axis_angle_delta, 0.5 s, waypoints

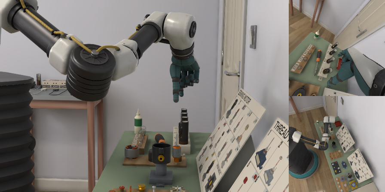R 487 -372 172, 0 0 -100, 82 57 0, 66, tips 15 -9 124, 15 101 125, 6 44 74, -10 40 66, -21 39 60. Base. Camera -418 -1202 357, 67 73 -15, 74 -68 1

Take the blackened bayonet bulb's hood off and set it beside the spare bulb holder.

position: 0.9 -1.5 -4.7; rotation: -0.80 -0.19 -0.57 0.1; gripper: 3.0; thumb: 0.0 2.6 0.0; index: 0.0 -2.5 0.0; middle: 0.0 0.0 0.0; ring: 0.0 0.0 0.0; little: 0.0 0.0 0.0
base: 0.0 0.0 0.0
